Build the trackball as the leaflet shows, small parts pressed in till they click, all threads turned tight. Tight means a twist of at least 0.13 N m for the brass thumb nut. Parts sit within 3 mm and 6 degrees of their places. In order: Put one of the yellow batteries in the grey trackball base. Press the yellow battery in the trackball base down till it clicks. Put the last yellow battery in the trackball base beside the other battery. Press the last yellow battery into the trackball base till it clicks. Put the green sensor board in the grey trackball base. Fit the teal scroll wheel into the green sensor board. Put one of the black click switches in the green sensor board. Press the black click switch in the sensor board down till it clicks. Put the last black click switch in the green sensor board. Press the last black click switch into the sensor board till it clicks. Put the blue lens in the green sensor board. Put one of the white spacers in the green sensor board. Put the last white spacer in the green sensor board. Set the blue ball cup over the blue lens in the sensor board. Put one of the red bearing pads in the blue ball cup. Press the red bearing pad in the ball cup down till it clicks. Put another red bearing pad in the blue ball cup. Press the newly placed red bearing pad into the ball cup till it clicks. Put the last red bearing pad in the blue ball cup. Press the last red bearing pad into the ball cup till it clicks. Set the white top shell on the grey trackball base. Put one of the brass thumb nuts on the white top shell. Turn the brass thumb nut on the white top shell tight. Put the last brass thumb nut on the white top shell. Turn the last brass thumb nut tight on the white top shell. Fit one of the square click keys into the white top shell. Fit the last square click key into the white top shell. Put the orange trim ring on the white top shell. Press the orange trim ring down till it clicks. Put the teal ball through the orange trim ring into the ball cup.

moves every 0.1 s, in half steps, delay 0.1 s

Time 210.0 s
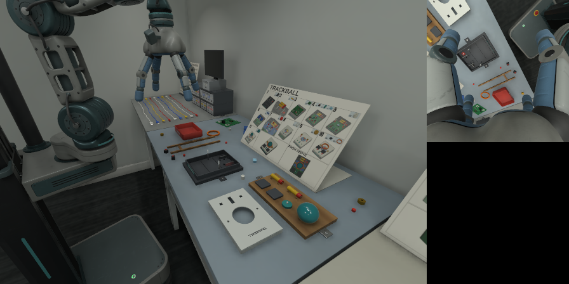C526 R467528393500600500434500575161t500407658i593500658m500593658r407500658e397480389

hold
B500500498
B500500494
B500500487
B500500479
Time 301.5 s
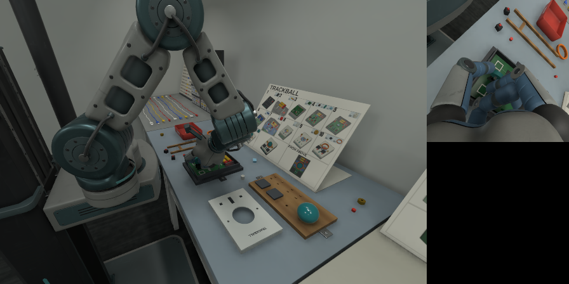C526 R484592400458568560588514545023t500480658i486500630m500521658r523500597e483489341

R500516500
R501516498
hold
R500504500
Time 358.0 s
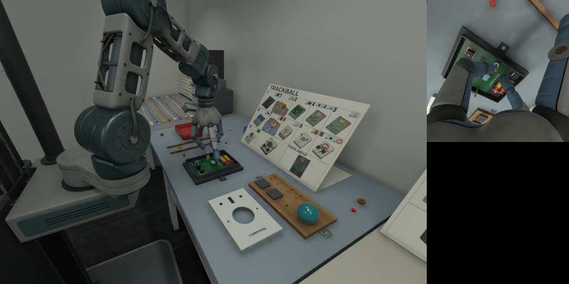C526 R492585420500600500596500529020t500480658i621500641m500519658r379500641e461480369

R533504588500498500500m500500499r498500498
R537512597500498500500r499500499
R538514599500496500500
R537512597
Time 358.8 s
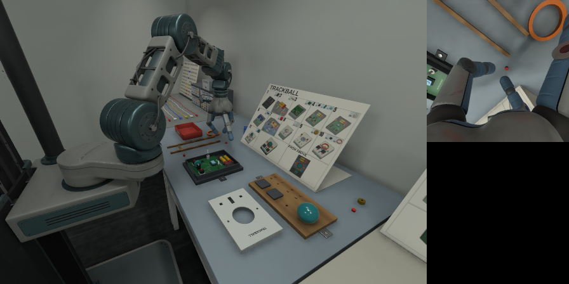C526 R507588459499600499595501532019t500481658i623500638m500519657r376500638e474494401

R536512598501498498500
R536512598
R537512597504498497500
R536512594503496499500
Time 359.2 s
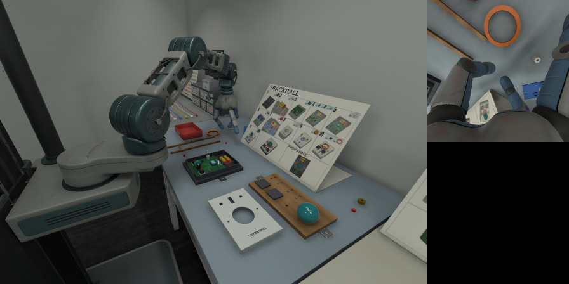C526 R514590480499600499594501534019t500481658i624500638m500519657r376500638e480506420

R532514585
R523522560
R511528531
R506518510502500496500
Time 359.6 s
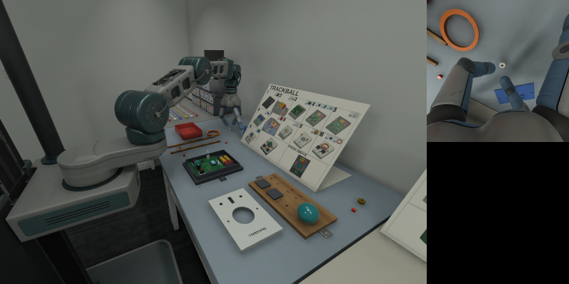C526 R520593497498600499593502536019t500481658i624500638m500519657r376500638e482520437

hold
hold
R500500500
Rt500498500m500503500
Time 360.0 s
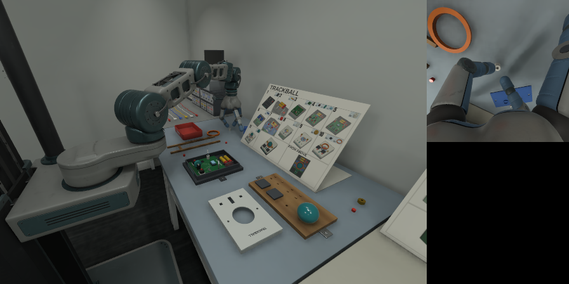C526 R521596498500600500593500536019t500481658i624500638m500519657r376500638e482522438

hold
hold
hold
R500502500
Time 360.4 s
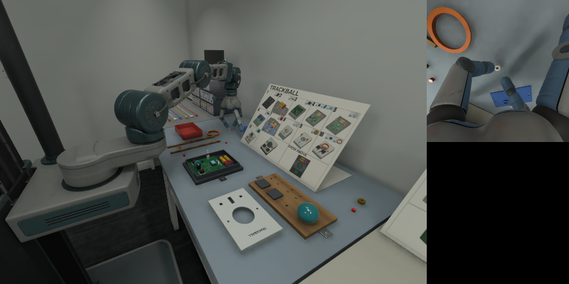C526 R521596498500600500593500536024t500479658i624500638m500521657r376500638e482522438

R497510501
R493520501500498500500
R493526501
R497524501
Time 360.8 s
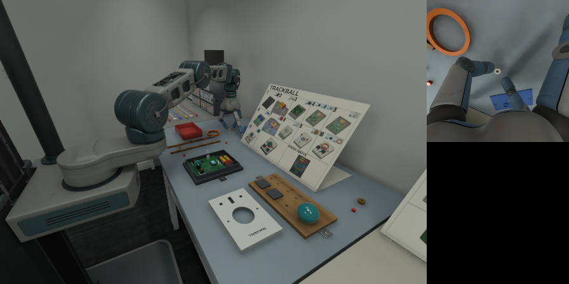C526 R520599498500600500593500536024t500479658i624500638m500521657r376500638e482522438

R500514500
hold
hold
Rt500505500m500496500
hold
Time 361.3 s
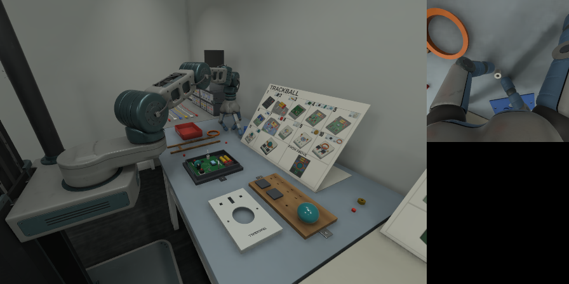C526 R520601498500600500593500536024t500479657i624500638m500521657r376500638e482524439

Rt500505500m500496500
Rt500505500m500496500
Rt500505500m500496500
Rt500505500m500496500
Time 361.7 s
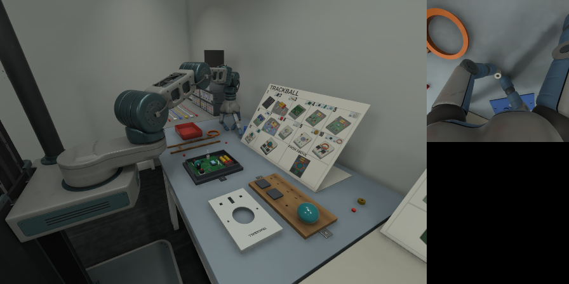C526 R520601498500600500593500536014t500485658i624500638m500517657r376500638e482524438

Rt500501500m500499500
Rt500503498i498500502m500495497r502500502
Ri496500503r505500504
Rt500504498i495500504m500494497r506500505
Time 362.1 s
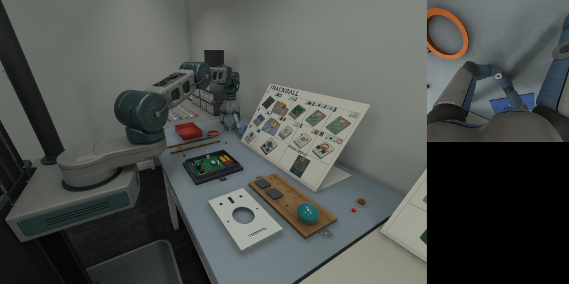C526 R520601498500600500593500536010t500487658i623500638m500516658r376500639e482524438

Ri495500504m500495498r505500504
Rr507500505
Ri497500503r506500505
Ri497500503r505500504
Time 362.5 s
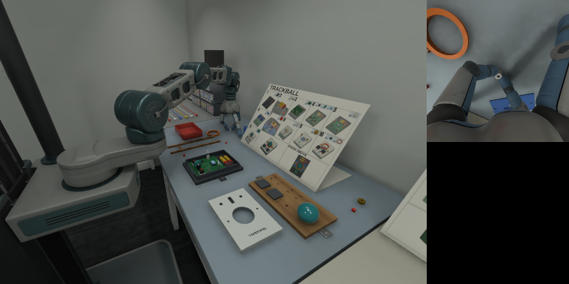C526 R520601498500600500593500536009t500488657i618500643m500515657r383500644e482524438

R500498500i496500503
R500496500i495500503r501500500
R500494500
R500492500r501500500
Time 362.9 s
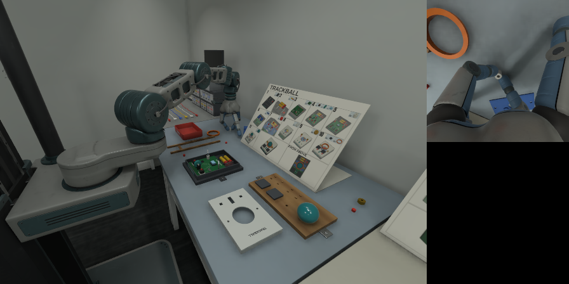C526 R520601498500600500593500536009t500488657i613500647m500515657r388500648e482523438

R500488500
R500486500
R500490500
R500494500
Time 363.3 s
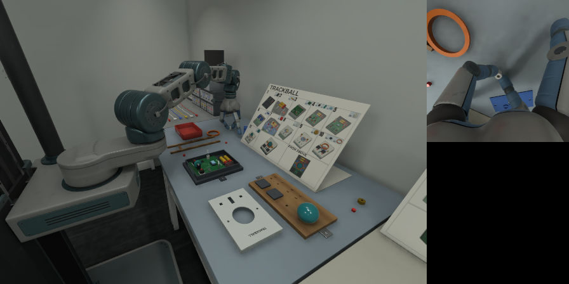C526 R520599498500600500593500536009t500488657i611500648m500515657r389500648e482522438

hold
hold
hold
R497486492t500503499r499500500
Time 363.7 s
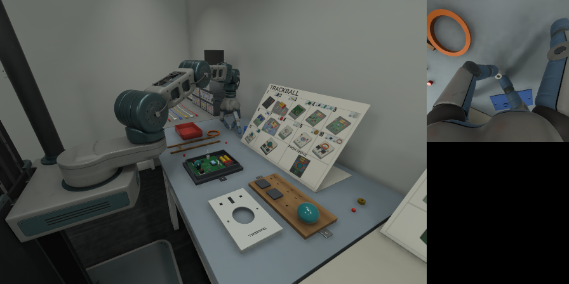C526 R520598498500600500593500536009t500488657i611500648m500515657r389500648e482522438

R495472479t500502499i501500500m500495498r498500499e501478476
R490472450500502500500i502500499m500496498r498500499
R487482421t500502499i503500498r497500498
R483486403499502502500i503500498
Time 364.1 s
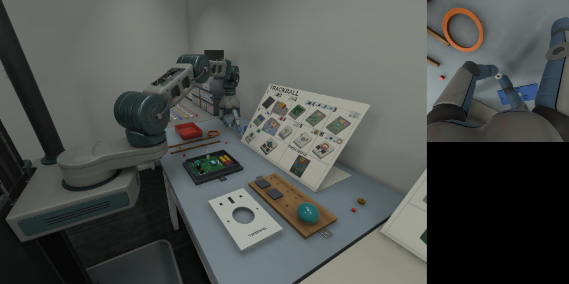C526 R519594491501600500593500536009t500488657i613500647m500515657r387500647e481517433

R479486398499502502500i503500498m500496499r497500498
R479486398499502502500
R480486397499502502500i502500499
R480486397499502502500r499500499
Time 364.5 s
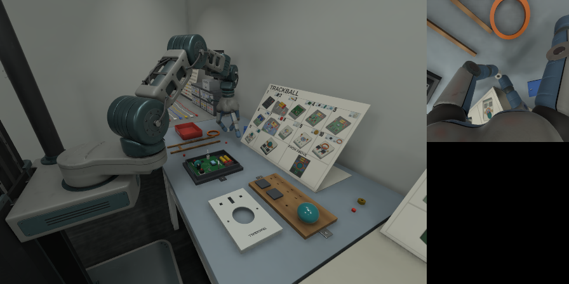C526 R515591469501600500594499534009t500488658i616500645m500515658r384500645e480503413

R480486397499502502500
R480486397499502502500i502500498r499500499
R480486397499502502500i503500497
R481486399e475470419
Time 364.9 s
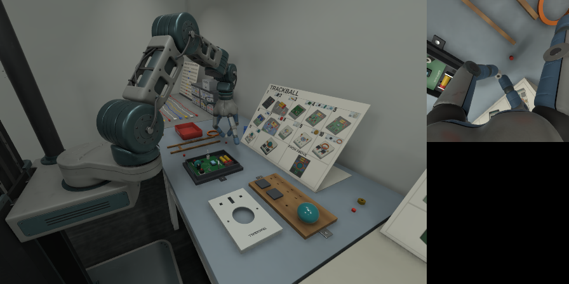C526 R511588447501600501594499533009t500488658i618500643m500515658r383500644e475492395

R481486399499502502500
R480486397
R482486398499502502500
R482488398497502501500
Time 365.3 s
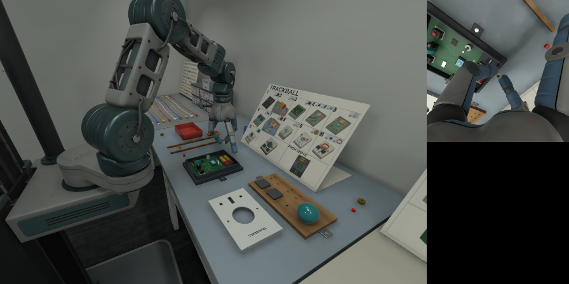C526 R507585425501600501595499532009t500488658i620500642m500515658r383500644e469485377

R481488399497504501500
R482488402
R483492412499502502500
R488506437
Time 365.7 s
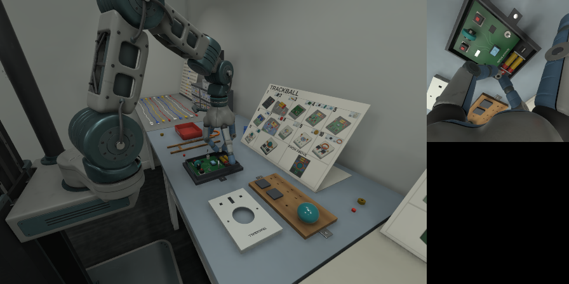C526 R503582404501600500595499530009t500488658i620500642m500515658r383500644e461480361

R493520467
R498518487
hold
hold
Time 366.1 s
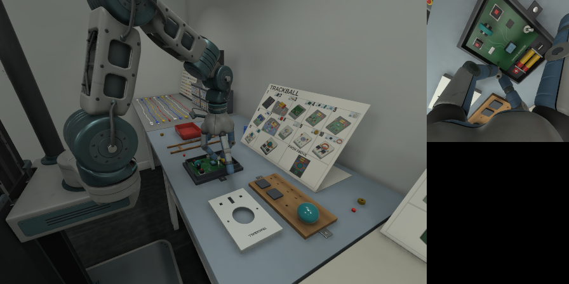C526 R502585397500600500595500530009t500488658i620500642m500515658r383500644e459479356

hold
hold
hold
R502508501
R502516501
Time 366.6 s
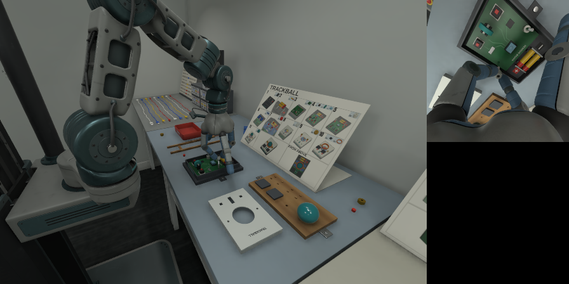C526 R502585397500600500596500530009t500488658i620500642m500515658r383500644e459479356

R502518501
R500516500
R500510500
hold
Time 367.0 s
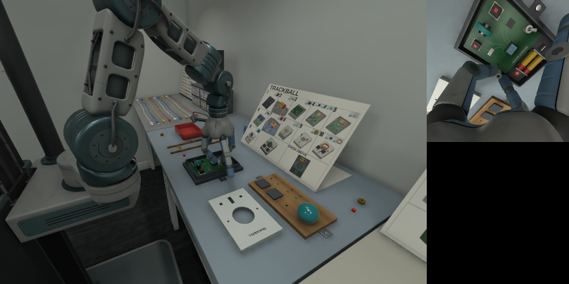C526 R502589397500600500596500530009t500488658i620500642m500515658r383500644e461480357

hold
R500516500
R500532500
R500538500
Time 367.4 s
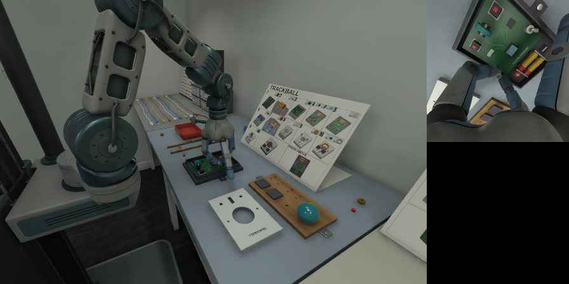C526 R502591397500600500596500530009t500487658i620500642m500515658r383500644e461480358

R500534500
R500522500
hold
hold
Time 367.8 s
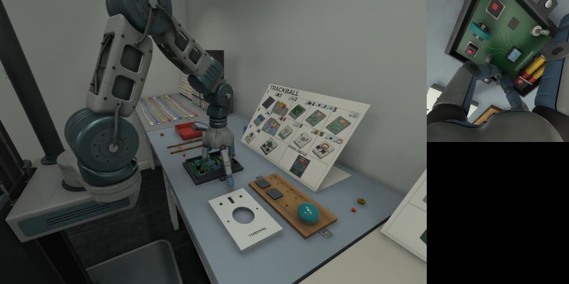C526 R502597397500600500596500530009t500487658i620500642m500515658r383500644e464482361

hold
Rt500502500m500497499
Rt500501500m500499500
Rt500499500m500501500
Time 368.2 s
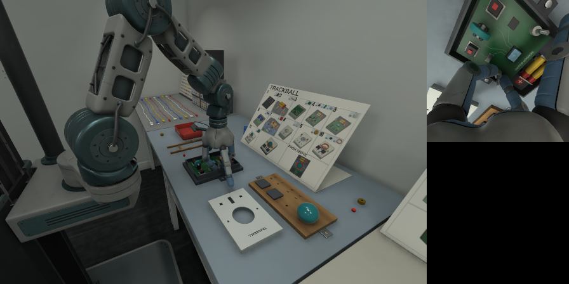C526 R502597397500600500596500530009t500487658i620500642m500515658r383500644e464482361

Rt500497499m500503499
Rt500495499m500505499
Rm500504500
Rt500496500i502500499m500502500r497500498
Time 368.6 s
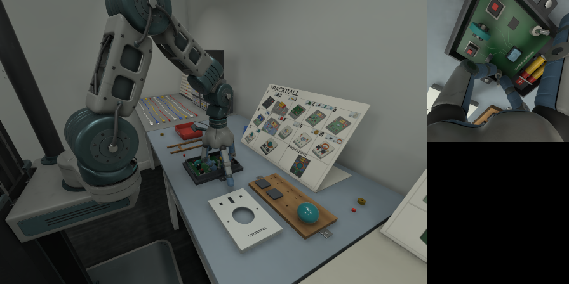C526 R502597397500600500596500530017t500483657i620500642m500519657r383500644e464482361

Rt500498500
R500498500
R500488500
R500478500
R500466500i501500499r499500499
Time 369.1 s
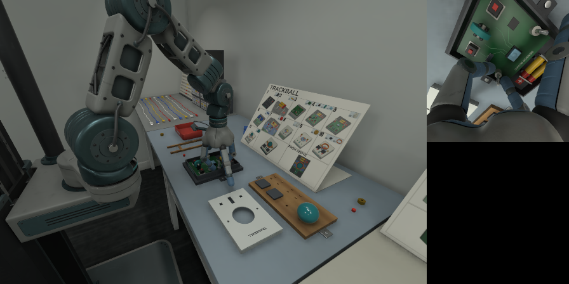C526 R502596397500600500596500530020t500481657i622500640m500520657r380500642e464482361

R500458500m500499500r498500498
R500462500i502500498r497500497
R500472500
R500486500r498500498
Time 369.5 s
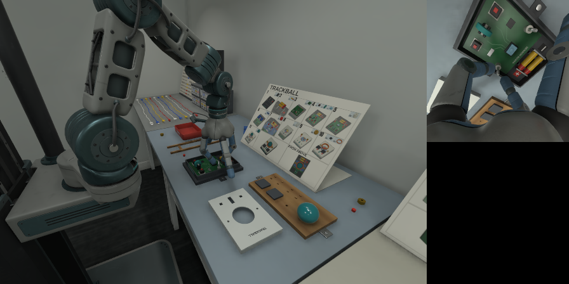C526 R502588397500600500596500530020t500481657i623500640m500519657r378500640e460479357

hold
hold
R500490500
R500480500
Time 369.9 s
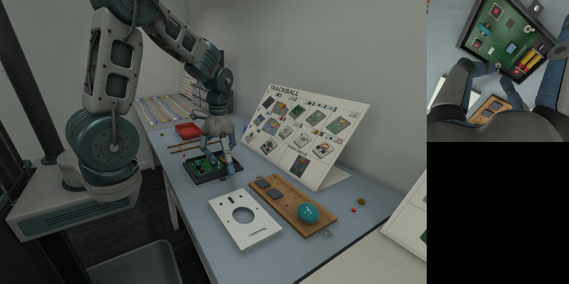C526 R502587397500600500596500530019t500481657i624500639m500519657r376500639e460479357

R500476500
R500478500
hold
R500496500
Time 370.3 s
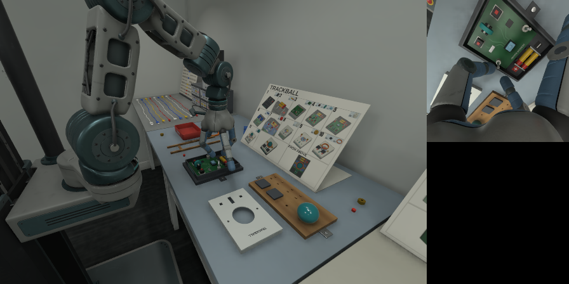C526 R502582397500600500596500530019t500481657i624500639m500519657r376500639e458478355

hold
hold
B504500500
B517500500
B531500500
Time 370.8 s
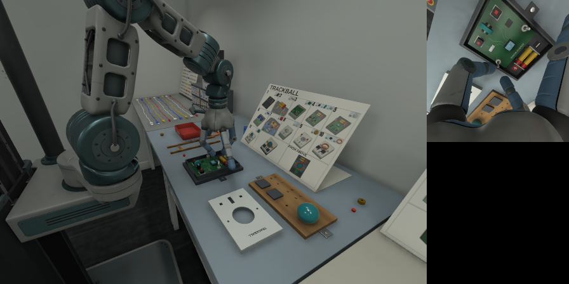C526 R502581397500600500596500530019t500481657i624500638m500519657r376500639e458478355

B537500500
B531500500
B517500500
hold
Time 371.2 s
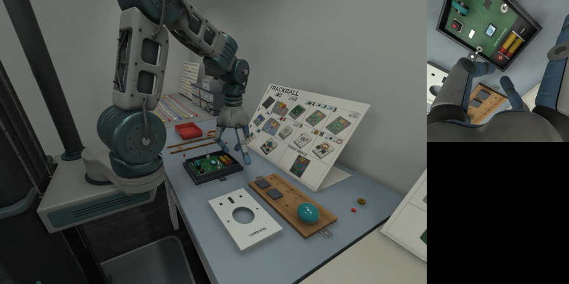C526 R516582403500600500596500530019t500481657i624500638m500519657r376500639e471478361

hold
hold
hold
hold
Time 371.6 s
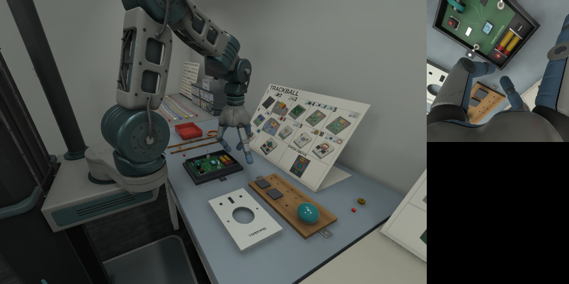C526 R516582404500600500596500530019t500481657i624500638m500519657r376500639e472478362

R499488506500494500500t500498500m500503500
R498478517500486500500t500486500m500515500
R495484536498462499500t500481500m500519500
R493498553498438499500
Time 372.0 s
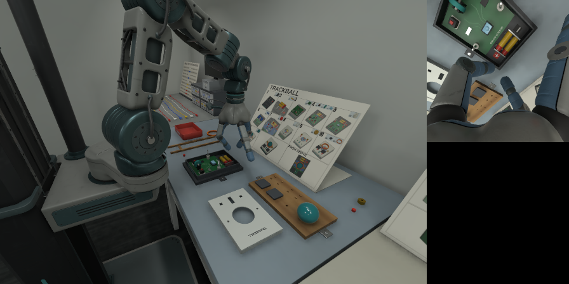C526 R516579405500600500594500534028t500477657i624500638m500523658r376500639e472477362

R491508572498420499500
R487512584498410499500
R487512588499404497500
R487514588499402497500
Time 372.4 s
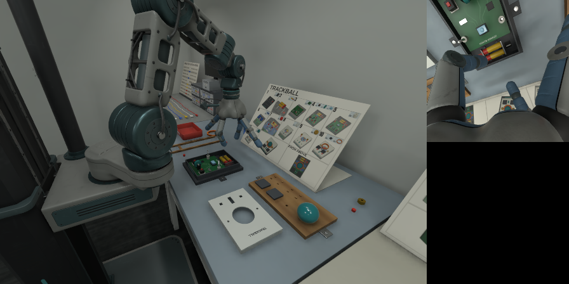C526 R514580420501600499561500579058t500461657i624500638m500538658r376500639e475479371

R487514586499404497500
R488512587502404496500
R493512587502404496500
R496512584502404496500e512526554
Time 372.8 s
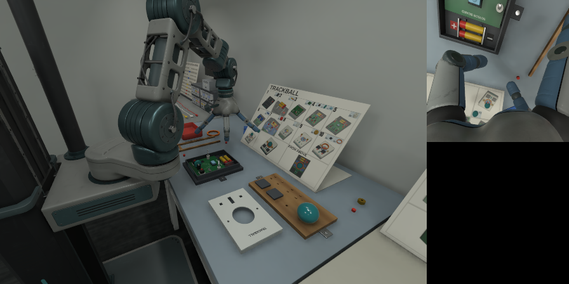C526 R511583438503600500493500600058t500461657i624500638m500538658r376500639e478482384

R502512582502404496500
R505512580504404497500
R513514582504412497500
R521514581504426497500
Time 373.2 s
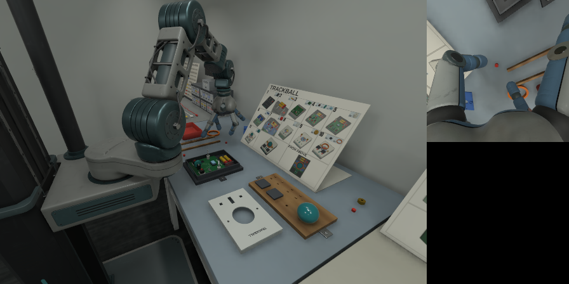C526 R511585456503600504429500570058t500461657i624500638m500538658r376500639e481487397

R529514586503450499500
R541516594501474498500
R551518597501484498500
R558518592501486498500
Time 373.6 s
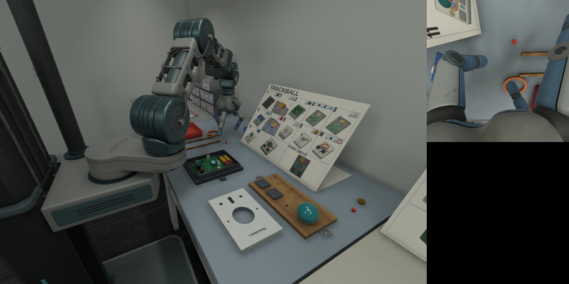C526 R517589475502600505407500537058t500461657i624500638m500538658r376500639e487495412

R566518585503488499500
R571518585503488499500
R573516584504488497500
R572516579502488496500
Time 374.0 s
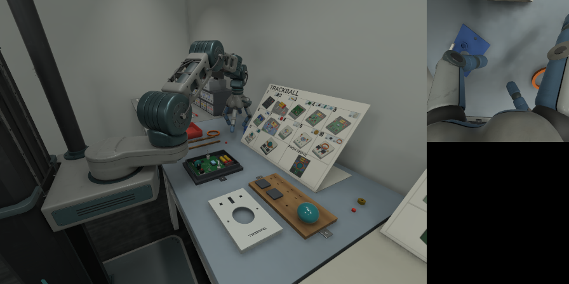C526 R530593495501600506404499526058t500461657i624500638m500538658r376500639e495509430

R569516554501490498500
R564514525501492498500
R552510491
R534506475503498499500
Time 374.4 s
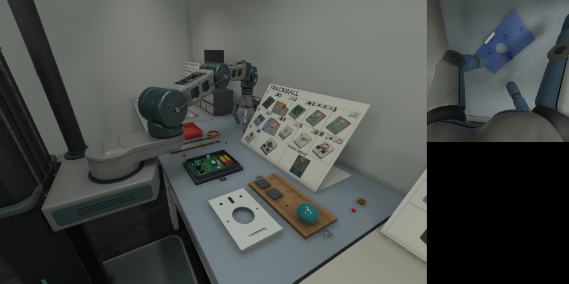C526 R544596507500600506402499518058t500461657i624500638m500538658r376500639e501526445

R518500478
R506498492501500498500
hold
hold
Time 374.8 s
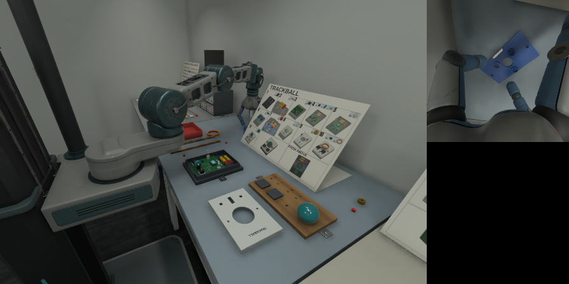C526 R549597503501600507401500517058t500461657i624500638m500538658r376500639e503527442

R500510500
R495520502
R495524502
R499520502e501518498
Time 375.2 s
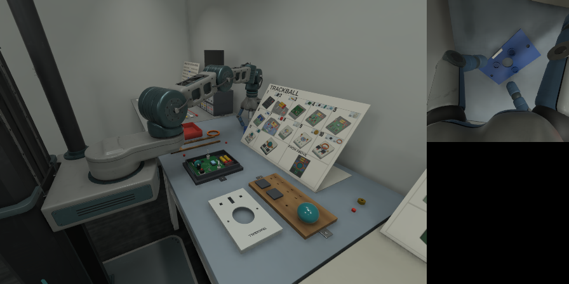C526 R548599503501600507401500517058t500461657i624500638m500538658r376500639e503527443

R500512500500502500500e503516499
Re501506498
hold
hold
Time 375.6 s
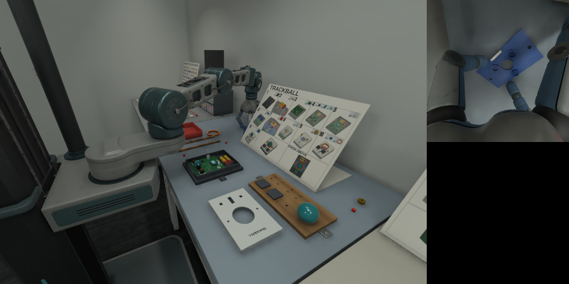C526 R548601503501600507402500518058t500461657i624500638m500538657r376500639e503530442

Rt500505500m500495500
hold
hold
Rt500505500m500495500
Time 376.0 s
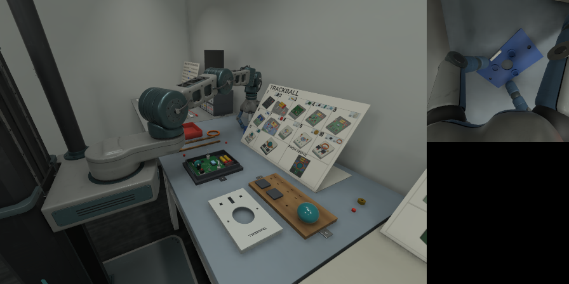C526 R548601503501600507402500518051t500465657i624500638m500535657r376500639e503530442

Rm500495500
Rt500505500m500495500
Rt500505500m500495500
Rt500505500m500495500
Rt500501499m500498499
